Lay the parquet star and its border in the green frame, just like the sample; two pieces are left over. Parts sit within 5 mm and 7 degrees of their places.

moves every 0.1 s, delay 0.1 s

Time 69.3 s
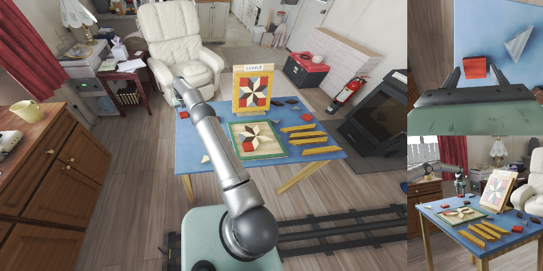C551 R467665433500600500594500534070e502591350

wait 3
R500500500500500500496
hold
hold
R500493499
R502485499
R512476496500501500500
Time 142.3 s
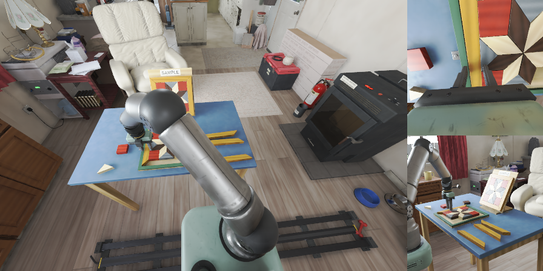C551 R424662358500600500599500512036e481550311

hold
R500493500
R497486500
R481482502
R462484504500499500535
R449491504
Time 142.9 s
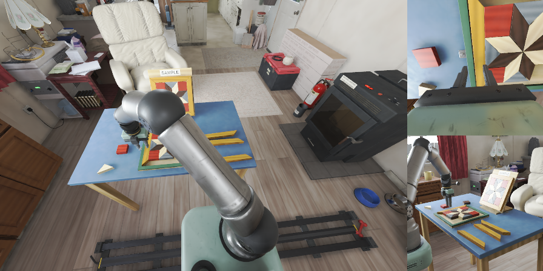C551 R418656358500600500599500512036e480550310

R444497505500499500500
R445502505500498500500
R452504505
R467505503
R480506502
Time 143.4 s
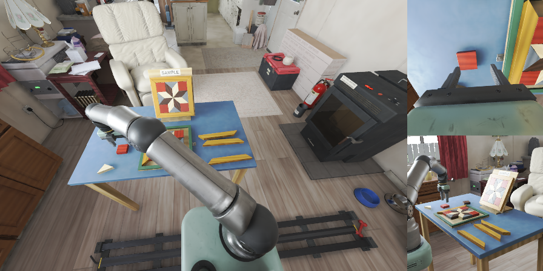C551 R391656360501600500599499514071e465572312

R491503502
R497502501500499500500
hold
R500500500
hold
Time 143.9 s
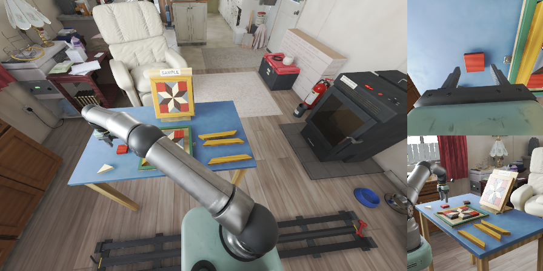C551 R387657361501600500599499515071e462581313

hold
hold
R500505500
R499510500
R499513501
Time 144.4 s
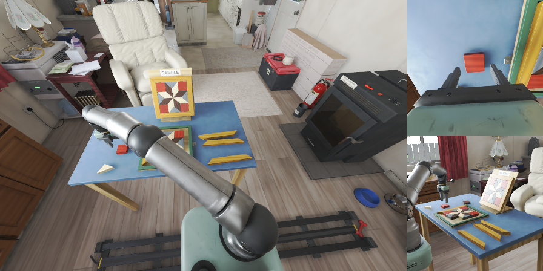C551 R387658361501600500599500515071e462580313

R499514501
R500513500
R500510500
R500505500
R500502500500500501500
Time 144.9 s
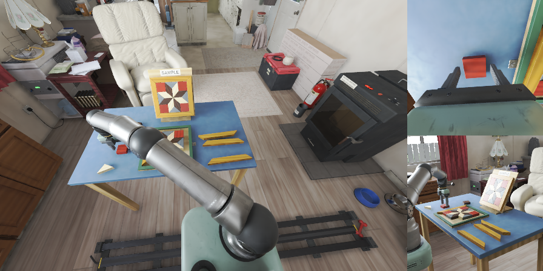C551 R387665361501600500599499515071e461584314

hold
hold
hold
R500500500500500500479
hold
hold
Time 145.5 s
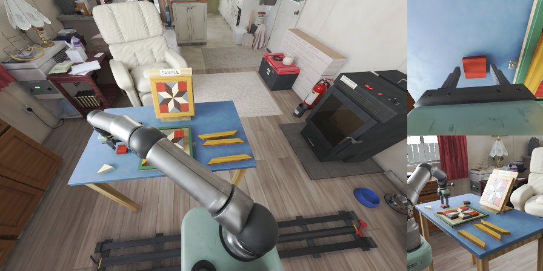C551 R387665361500600500599500515070e461583314

hold
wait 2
R500493500
R502485500500501500500
R511477499500507500500
R524474497500513500500
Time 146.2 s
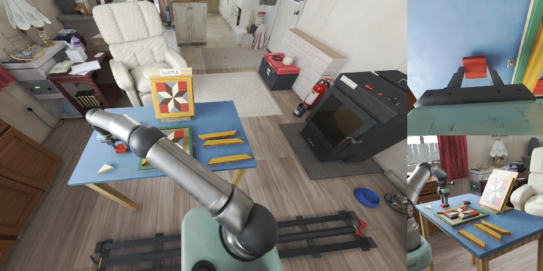C551 R387662361500600500599500515054e462581313

R540478496500521500500
R552486494500529499500
R557493493500532499500
R559497493500532500500
R559500494499533500500e523466483
